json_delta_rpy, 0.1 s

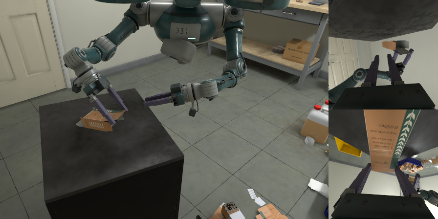R 461 -218 132, 21 59 -78, -94 34 0, 68. L 372 -126 135, 0 -95 -30, 100 -1 2, 24. Camera 1120 -29 608, -83 -4 -56, -7 100 3

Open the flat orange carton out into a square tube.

{"right": {"position": {"x": 5.6, "y": -2.5, "z": -7.2}, "rotation": {"roll": -2.0, "pitch": 0.5, "yaw": -5.1}, "grip": 0.83}}
